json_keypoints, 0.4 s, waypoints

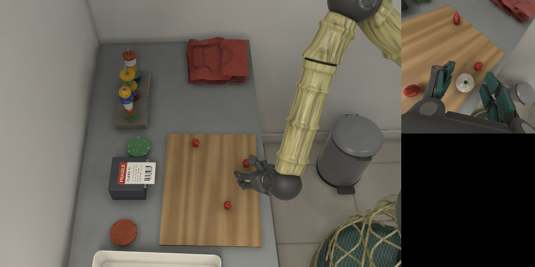R 651 -27 71, 38 -49 -79, -78 -63 1, 65. Base. Camera 688 596 1234, 10 -54 -84, -98 -18 -1
{"arm": {"points": [605.7, 31.7, 165.3, 684.1, 0.0, 70.3, 617.9, -53.2, 71.4]}, "base": [0.0, 0.0, 0.000]}

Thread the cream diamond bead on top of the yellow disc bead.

{"arm": {"points": [612.2, 23.3, 136.2, 690.8, -8.2, 41.2, 624.7, -61.5, 42.1]}}
